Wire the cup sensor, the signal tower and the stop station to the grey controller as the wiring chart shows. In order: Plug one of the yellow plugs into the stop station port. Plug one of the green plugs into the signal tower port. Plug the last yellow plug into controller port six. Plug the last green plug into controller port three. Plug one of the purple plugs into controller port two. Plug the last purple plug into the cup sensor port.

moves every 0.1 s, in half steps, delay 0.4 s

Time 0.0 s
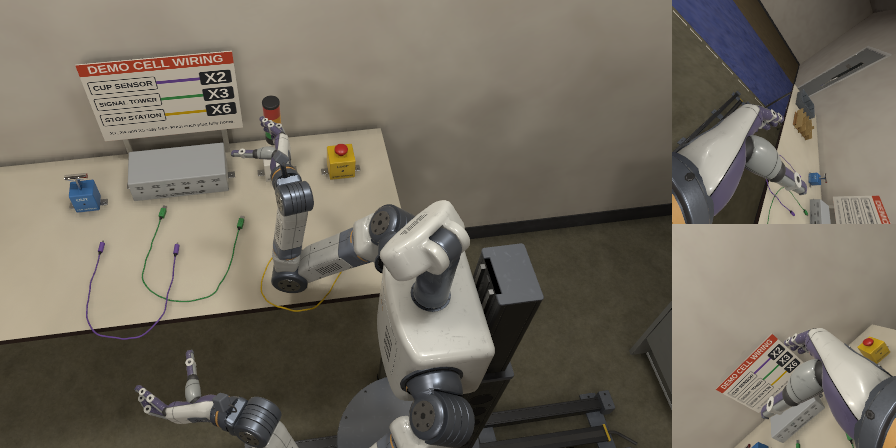C554 R454799526416514552552496585096t515488623i521606624m504606625r487607622l472604602e477876480 L421817383447508584580473553096t515512623i521394624m504394625r487393622l472396602e502879335

hold
R500494500 L500494500
R500480500e498480499 L500480500e498480499
R500464500e500464500 L500462500e500464500
R500452500e500452500 L502452501e500452500
R502452501e498454499 L502454501e500454500
R500460500e504460499 L500460500e504458499
R500478500e508478500 L498478499e504474499
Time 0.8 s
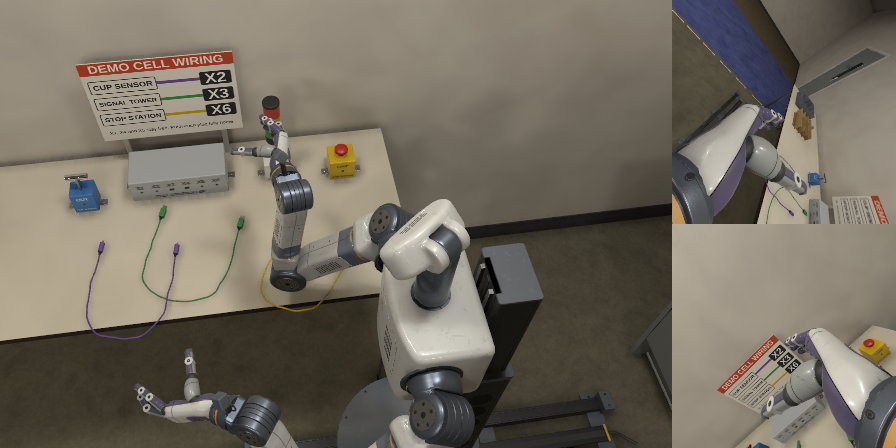C554 R454794526416514552552496585096t515488623i521606624m504606625r487607622l472604602e476872480 L421812383447508584580473553096t515512623i521394624m504394625r487393622l472396602e501875335

hold
hold
R498500499
hold
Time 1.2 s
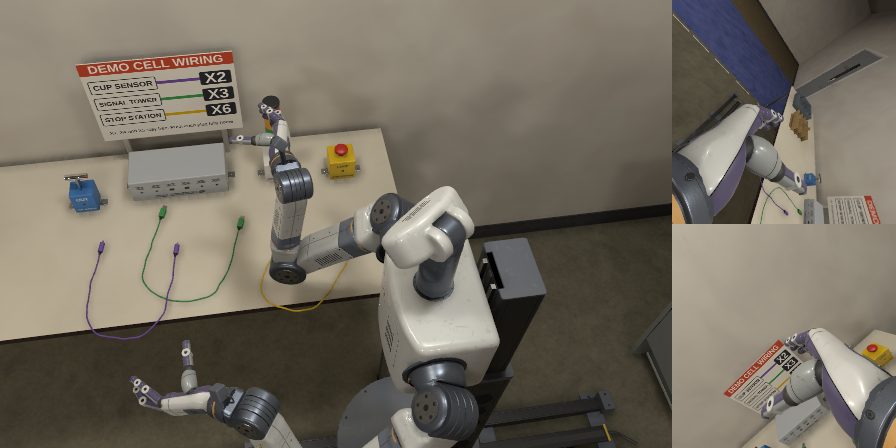C554 R454786526416514552552497585096t515488623i521606624m504606625r487607622l472604602e477864480 L421804383447508584580473553096t515512623i521394624m504394625r487393622l472396602e502867334

hold
hold
Li499500500m500508500r500503501
Li497500500m500530494r500525500l501510505
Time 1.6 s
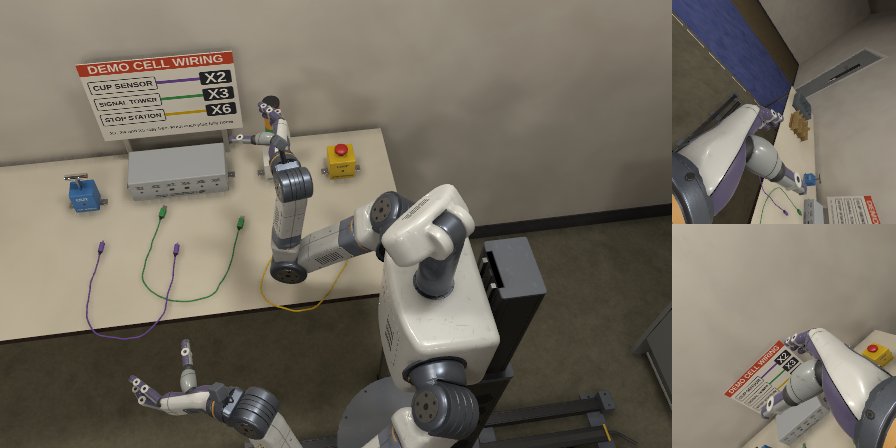C554 R454787526416514552552496585096t515488623i521606624m504606625r487607622l472604602e477864480 L421805383447508584580473553096t515512623i521394624m504394625r487393622l472396602e502867334

Li495500500m501553474r501555484l504540505
Li495500500m502550454r502558458l507562483
Lm502529458r502537446l506551456
Lr501512463l503523457
Lr501501485l500502474
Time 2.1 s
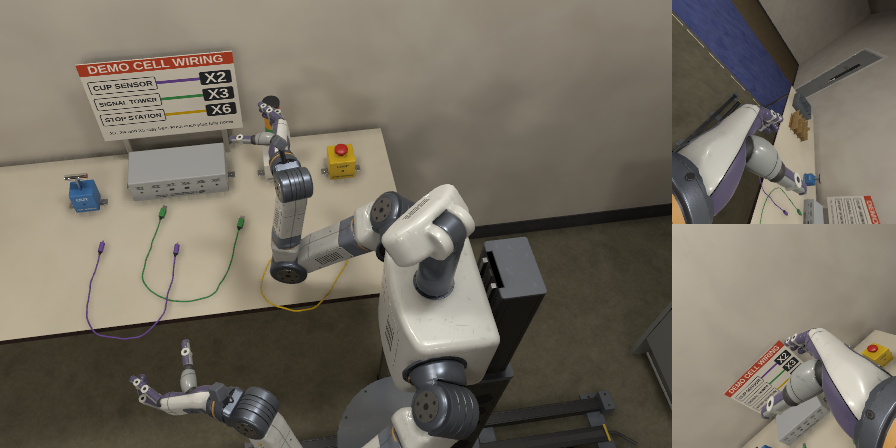C554 R454787525416514552552496585096t515488623i521606624m504606625r487607622l472604602e477864480 L421805383447508584580473553086t515512623i518395624m504428617r488423620l473411609e502867334

Lm500500498l500500494
Lm500500499r500500499l501500498
Lr500500499l501500498
Ll501500498 B500500498
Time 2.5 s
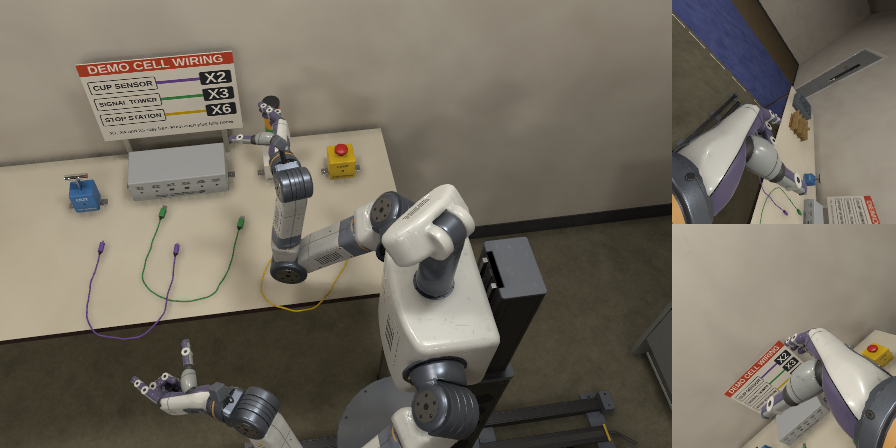C554 R454787525416514552552496585096t515488623i521606624m504606625r487607622l472604602e477864480 L421805383447508584580473553071t515512623i515395624m506456576r490460568l479462563e502867334

Ll500500499 B500500493
Ll500499499 B500500486
B500500479
B501500471
B501500465
B500500459
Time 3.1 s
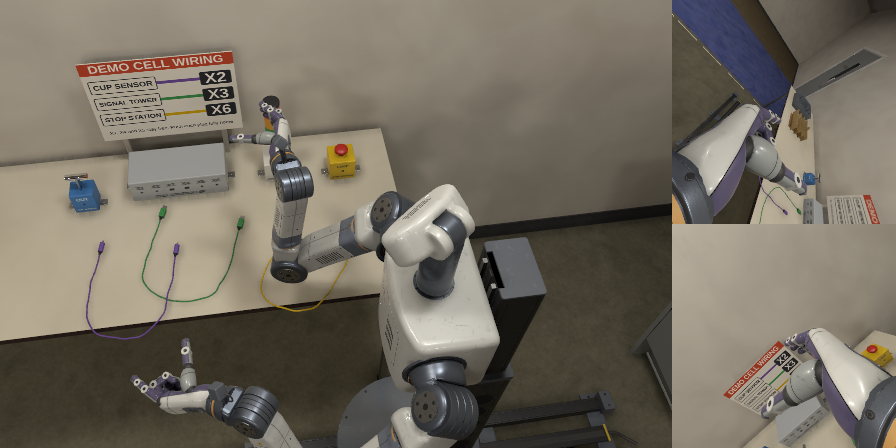C554 R456786527417514553554496584096t515488623i521606624m504606625r487607622l472604602e478864482 L420805385448508585581473552072t515512623i515395624m506456575r490460566l479462560e500867336

B500500454
L502498501 B501500448
B501500442
B501500437
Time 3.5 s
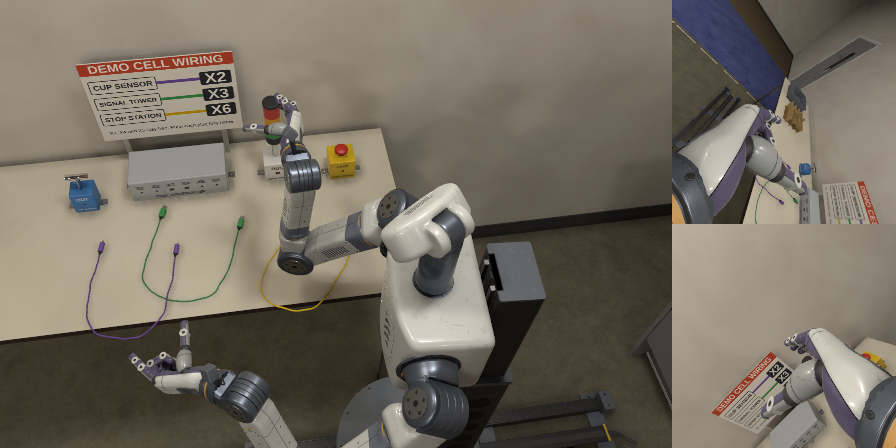C554 R466787537422514561561496579096t515488623i521606624m504606625r487607622l472604602e485864491 L417805399456508590586473544072t515512623i515395624m506456575r490460566l479461559e492867343

B501501434
B501501430
B501500426
B501500423
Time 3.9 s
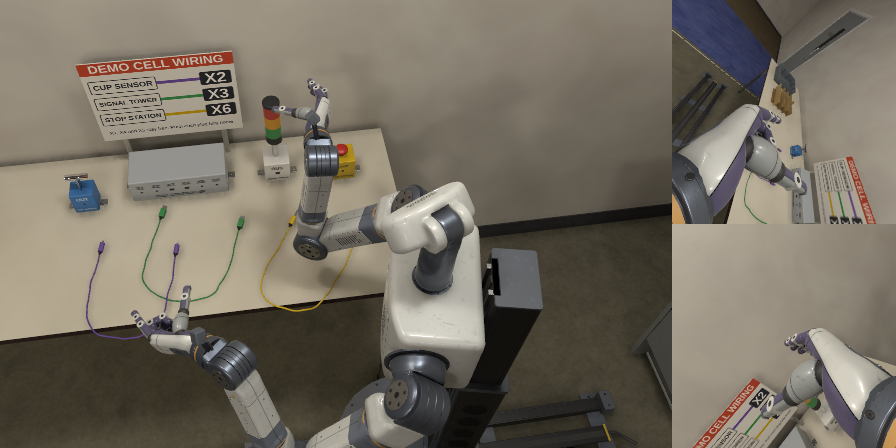C554 R486787551433514573573496568096t515488623i521606624m504606625r487607622l472604602e498864504 L416804423471508596592473530072t515512623i515395624m506456575r490460566l479461559e479867357

B501500421
B501501418
B501501417
B502501416
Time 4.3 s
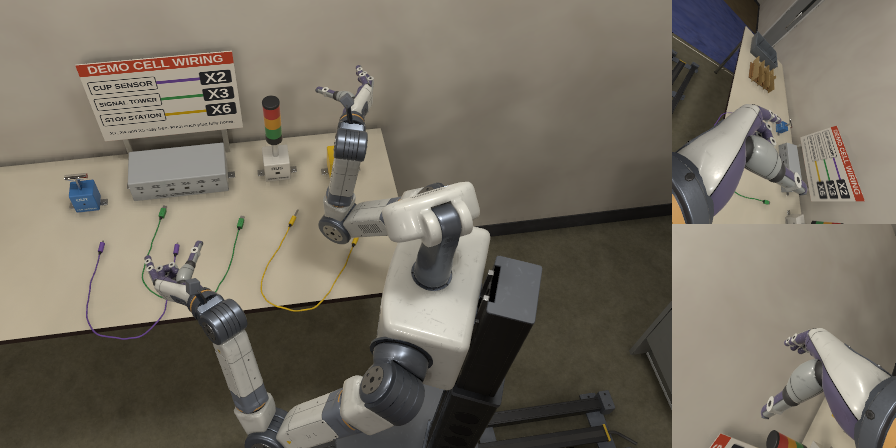C554 R516786565450514586586496551096t515488623i521606624m504606625r487607622l472604602e518864516 L420804455493508599596473509072t515512623i515395624m506456575r490460566l479461559e467867377

B501501416
B501501416
B501501417
B501501419
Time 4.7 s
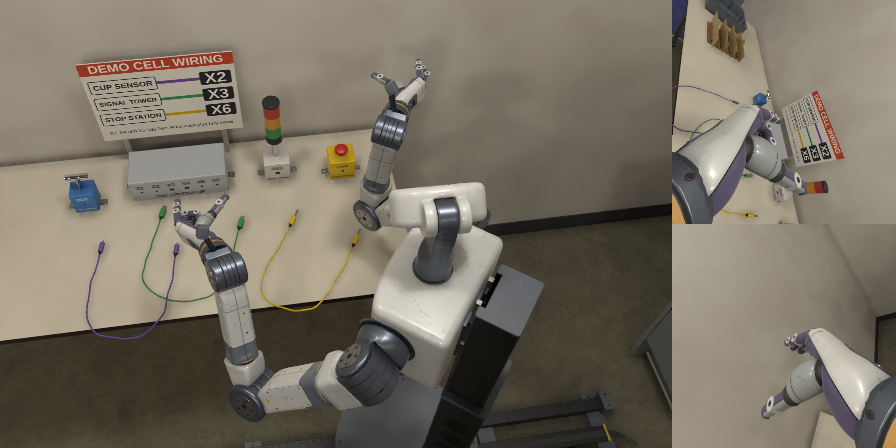C554 R553786572473514595596496528096t515488623i521606624m504606625r487607622l472604602e543864524 L433804490518508598595473485072t515512623i515395624m506456575r490460566l479461559e459867403

B501501422
B501501423
B500501426
B500501430
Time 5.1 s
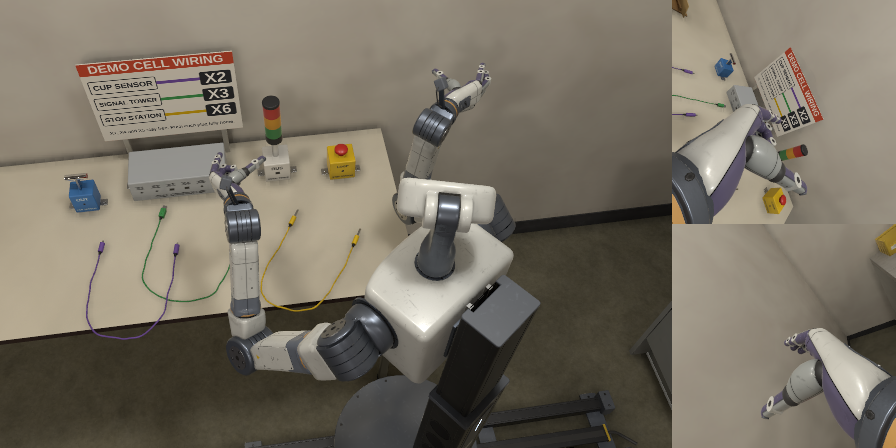C554 R592787570498515599600497502096t515488623i521606624m504606625r487607622l472604602e569864526 L454804521542508590588473461072t515512623i515395624m506456575r490460566l479461559e457867430

B501501434
B500501438
B500501444
B500501449
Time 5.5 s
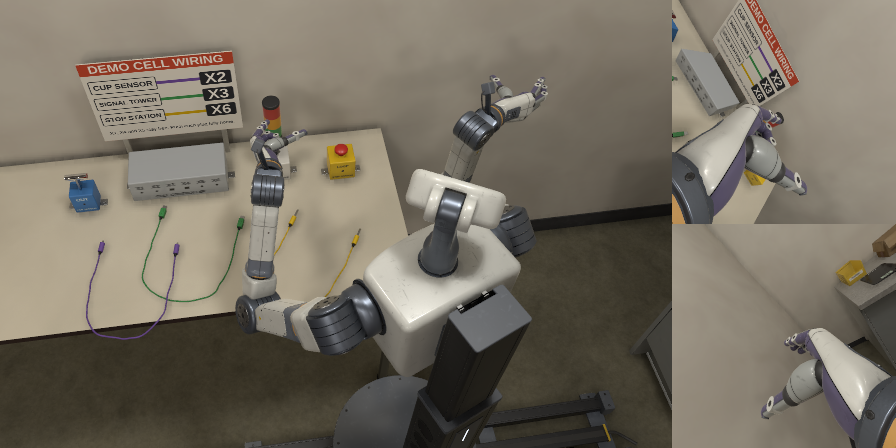C554 R625787559521515597598496479096t515488623i521606624m504606625r487607622l472604602e593864522 L480805543562508578577473442072t515512623i515395624m506456575r490460566l479461559e462867453

B500501454
B501500460
B500500466
B499501473
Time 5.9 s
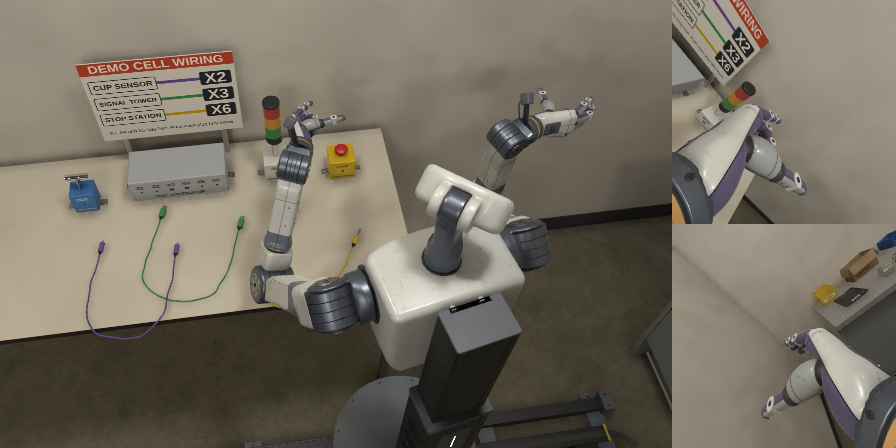C554 R649787545538514591592496462096t515488623i521606624m504606625r487607622l472604602e610864515 L503804556575508566565473429072t515512623i515395624m506456575r490460566l479461559e469867470

B500501479
B501500487
B500500494
hold
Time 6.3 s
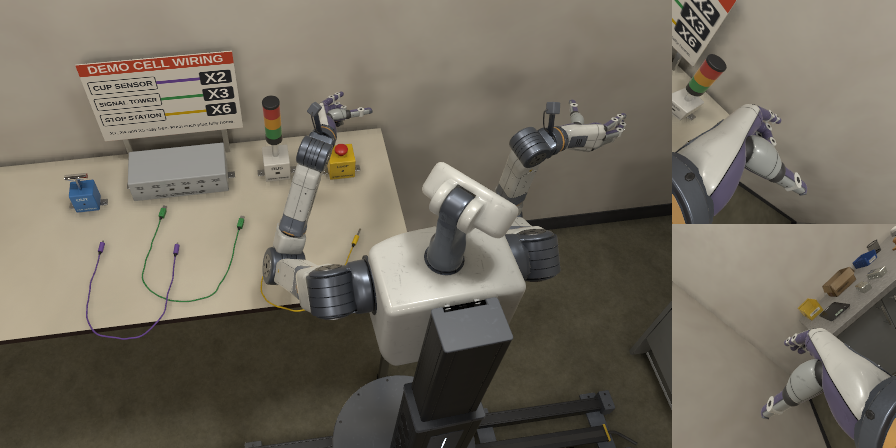C554 R663787535549515586587496451096t515488623i521606624m504606625r487607622l472604602e619864509 L520805562582508557557473422072t515512623i515395624m506456575r490460566l479461559e475867480

hold
hold
hold
hold
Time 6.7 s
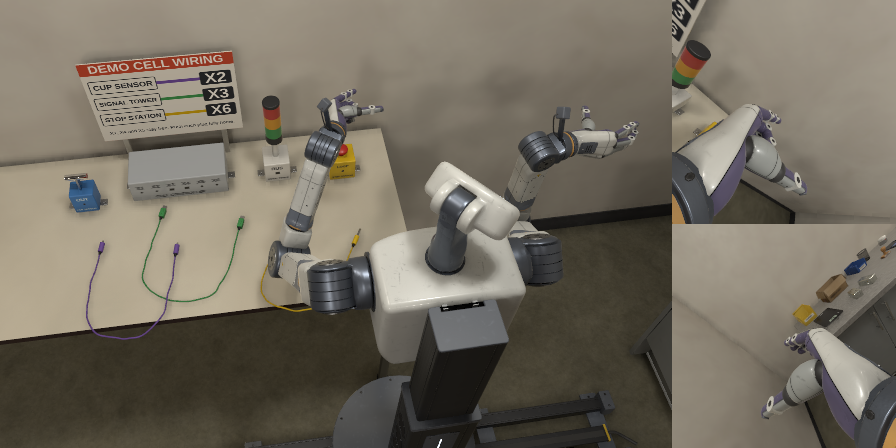C554 R667787531552515584586496448096t515488623i521606624m504606625r487607622l472604602e622864508 L524805563584508554554473420072t515512623i515395624m506456575r490460566l479461559e476867482

hold
hold
hold
hold
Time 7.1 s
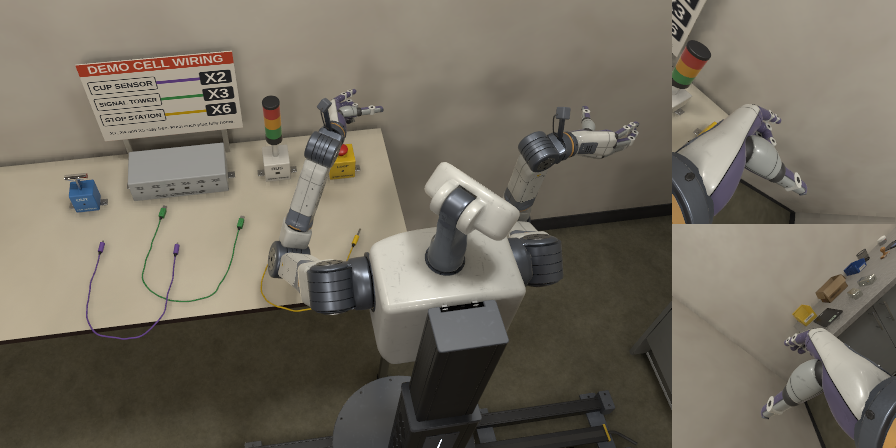C554 R667787531552514584586496448096t515488623i521606624m504606625r487607622l472604602e622864508 L524804563584508554554473420072t515512623i515395624m506456575r490460566l479461559e476867482

hold
hold
hold
hold
hold
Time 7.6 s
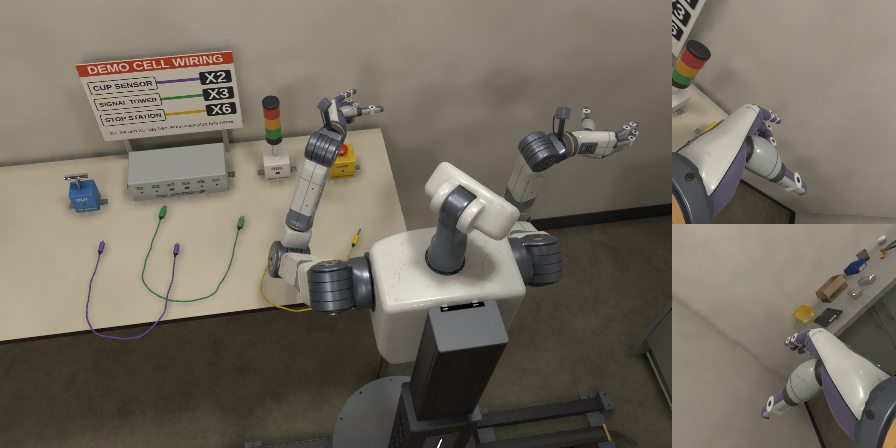C554 R667787531552514584586496448096t515488623i521606624m504606625r487607622l472604602e622864508 L524804563584508554554473420072t515512623i515395624m506456575r490460566l479461559e476867482

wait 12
L500516492497498503500t500495502i500510502
L501534482495494509500t500488502i500517502
L502558467492490514500t500489501i500516501
L502576459488488517500t500488500i500511500
L504590453485486521500t500491500i500511500
L504594451485484523500t500489500i500512500e489532445
L505596449485484523500t500489500e490530443
L505598449483486522500t500490500i500505500e494530442
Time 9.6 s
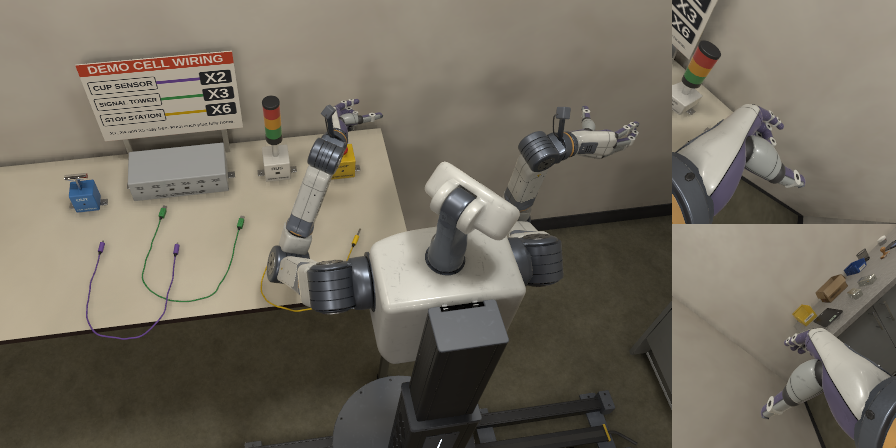C554 R667787531552514584586496448096t515488623i521606624m504606625r487607622l472604602e622864508 L524813559580516558560474424051t515501625i515412626m506456575r490460566l479461559e475872475

L505598449483486522500t500497500i500501500e499528441
L505598449483484522500t500495499i501510498m500500499r500500499e501524442
L505598449485484523500t500498500i500501500r500499500e501522442
L505598449484484525500t500496500i500503500r500499500e503520442
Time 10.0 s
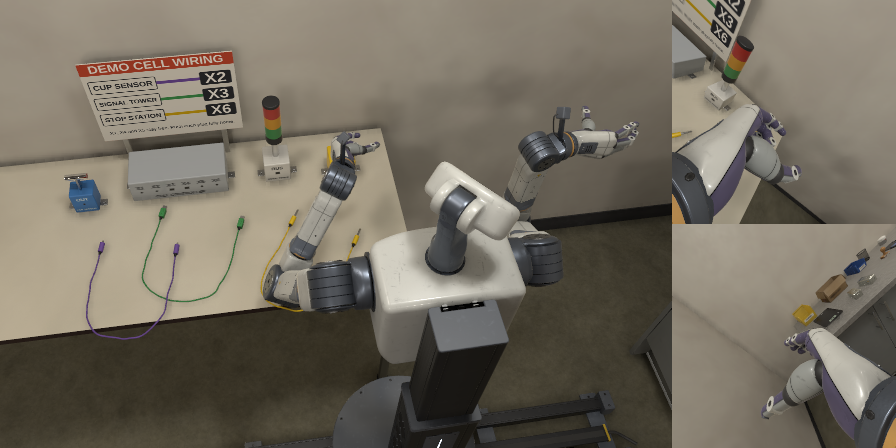C554 R667787531552514584586496448096t515488623i521606624m504606625r487607622l472604602e622864508 L524834548569534563572477434032t515488625i515424626m506456575r490460566l479461559e473878463

L504598451484486525500i499495501m500500501r500500501e506518445
L506598452483484522500e510516447
L506598452483484522500e511516449
L507598450485484523500e512514452
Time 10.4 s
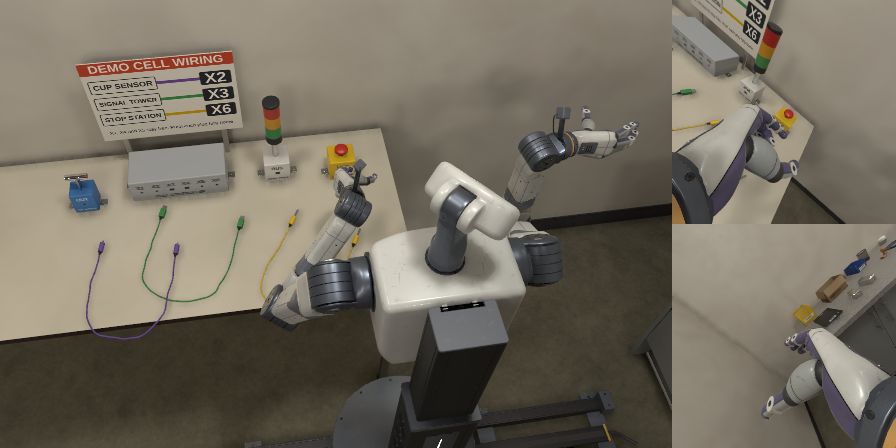C554 R667787531552514584586496448096t515488623i521606624m504606625r487607622l472604602e622864508 L525855538555551566582483445025t515483624i516429625m506456574r490460566l479461559e473883451

L506592454485486521500e513512458
L504582459486488519500e515510465
L503562470490490514500e514506475
L504542480493494510500e509504484
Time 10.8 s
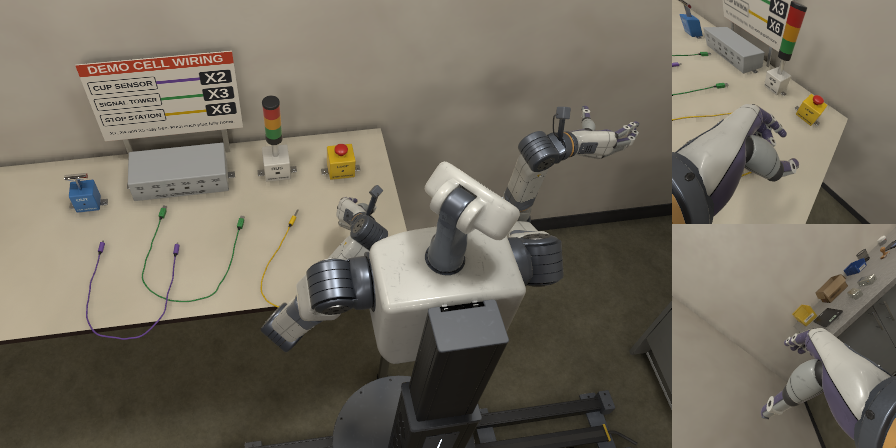C554 R667787531552514584585496448096t515488623i521606624m504606625r487607622l472604602e622864508 L525875528538566564589491456025t515481625i515425626m506457575r490460567l479461559e475886440

L503520490
L501508498498498501500
hold
hold
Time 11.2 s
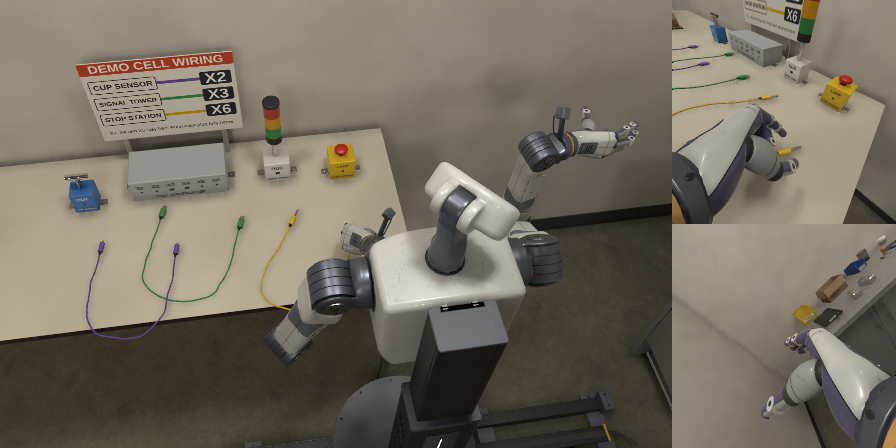C554 R667787531552514584586496448096t515488623i521606624m504606625r487607622l472604602e622864508 L525891520524575561593499464025t515481625i515425626m506457575r490460567l479461559e477888434

hold
L493514508t500496499i501504499m500500499r500500499
L485530516t501486497i502515497m500500498r500500498l500500499
L478546525t500496499i500504499m500500499r500500499l500501500
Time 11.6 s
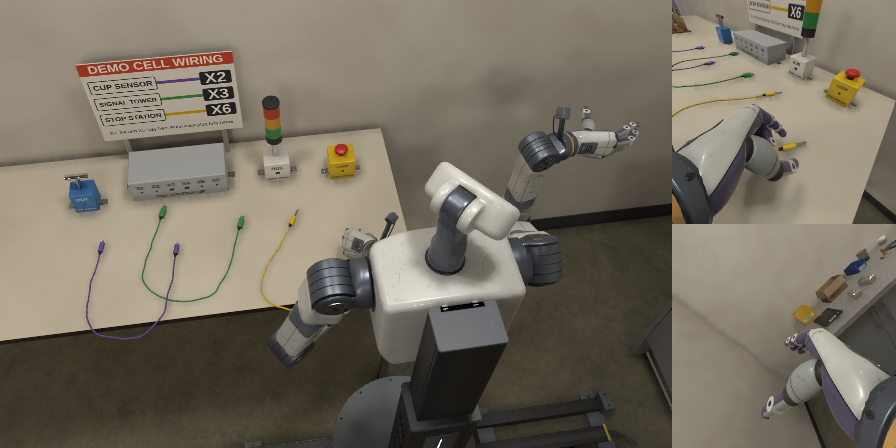C554 R667787531552514584585496448096t515488623i521606624m504606625r487607622l472604602e622864508 L525893519523576560594500465025t515481625i515425626m506457575r490460567l479461559e478888434

L477550527t501487497i501513497m500500498r500500498l500500499e478492497
L482546520t499503502i499497502m500500501r500500501l500500501e482494499
L490536512t500495499i500506499m499500500r499500500l500499500e489496497
L496532505t499506502i499494502m500500502r500500501l500500501
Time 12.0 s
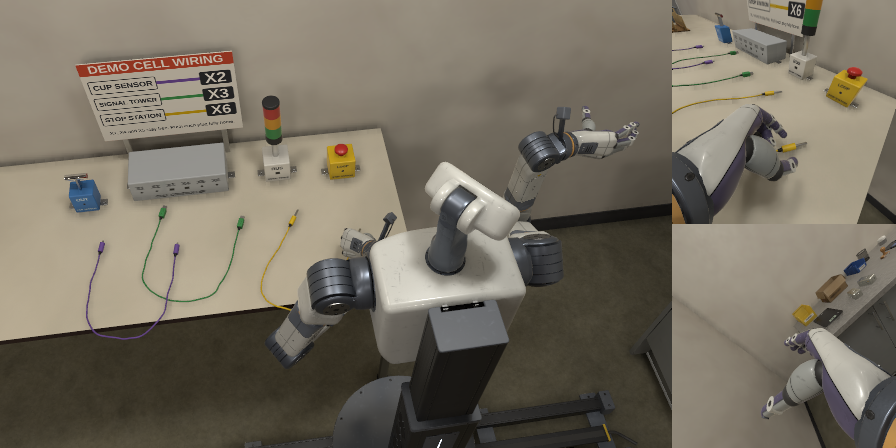C554 R667787531552514584586496448096t515488623i521606624m504606625r487607622l472604602e622864508 L523897522523576560594500465012t516473623i516434624m506457573r490460565l479461559e476888433

L498526501
L499516498
hold
L500504500t499502500
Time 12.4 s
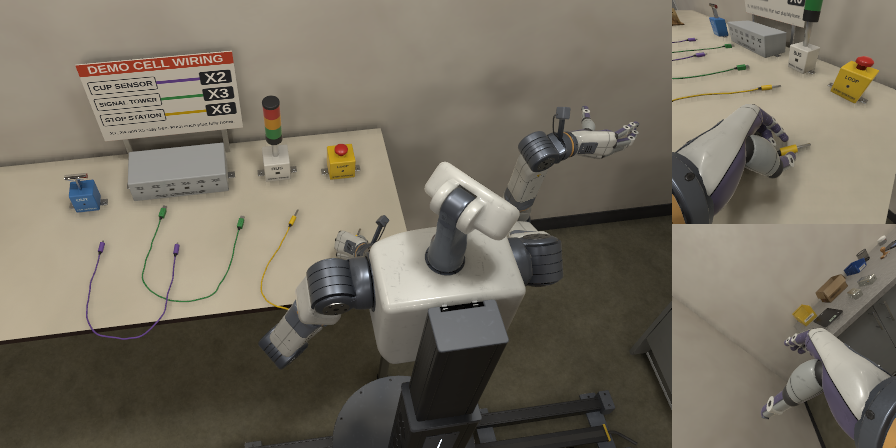C554 R667787531552514584586496448096t515488623i521606624m504606625r487607622l472604602e622864508 L520906525523576560594500465007t516470623i516437624m506457573r490460565l478461559e473887432

Li499498500
hold
Lt499496500i500504500
L502506501
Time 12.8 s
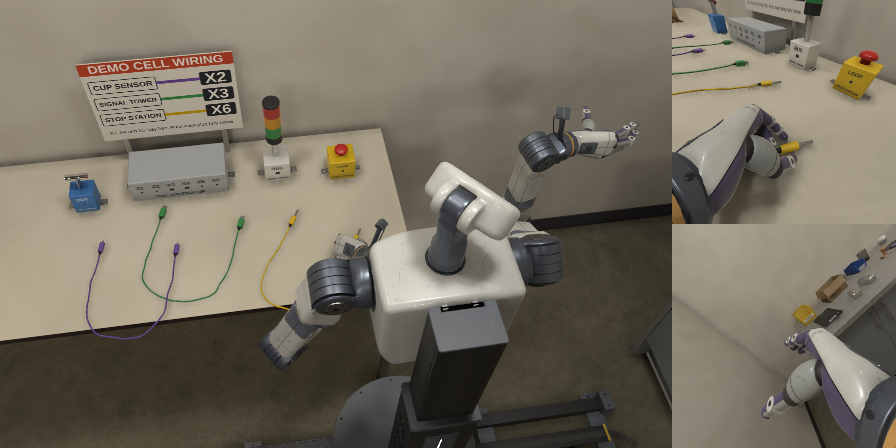C554 R667787531552514584586497448096t515488623i521606624m504606625r487607622l472604602e622864508 L520908525523576561594500465014t516474624i515433625m506457575r490460566l478461560e473887432

Li500505500
L502502499t499496500i500505500
Lt499496500i500506500
Li500506500
L500502500t499496500i500506500
Lt499496500
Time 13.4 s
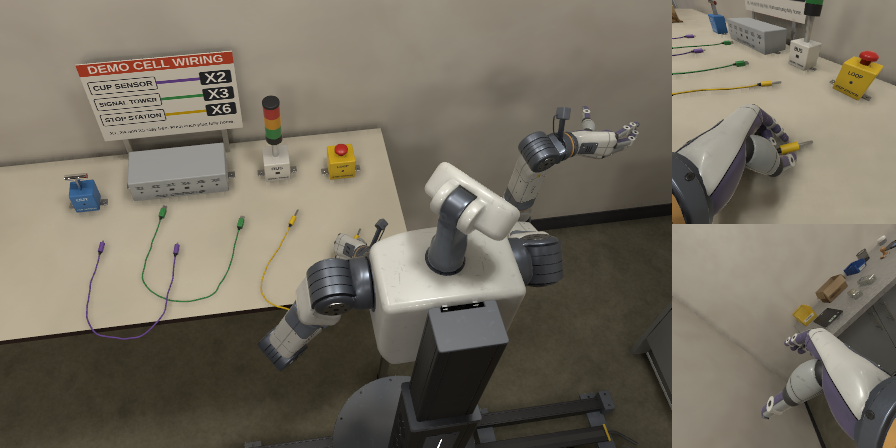C554 R667787531552514584586497448096t515488623i521606624m504606625r487607622l472604602e622864508 L520908525522576561594500465008t516470624i516437626m506457575r490460566l478461560e473887432

L499496502t500494498i501508497m500500499l501500499
L500484506500498500500t501486495i503515494m500500497r500500497l501500497
L497470522500492500500t501483494i503517493
L495462544500484500500t501489496i502510496m500500497r500500497l501500497e531508549
